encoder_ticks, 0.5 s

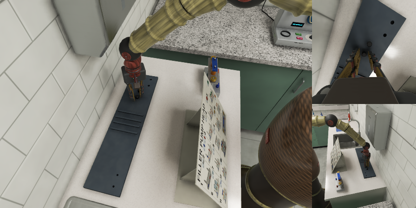R joints 3 55 22 59 -4 41 56, 773 -54 40, 4 -5 -100, -82 -57 0, 28. Torso joints 434. Base. Camera 480 479 779, 21 -56 -81, -94 -33 -1
2084,2672,2301,2722,1999,2515,2680,28,434,0,0,2048

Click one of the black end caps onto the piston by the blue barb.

2084,2676,2302,2720,1998,2514,2681,7,434,0,0,2048
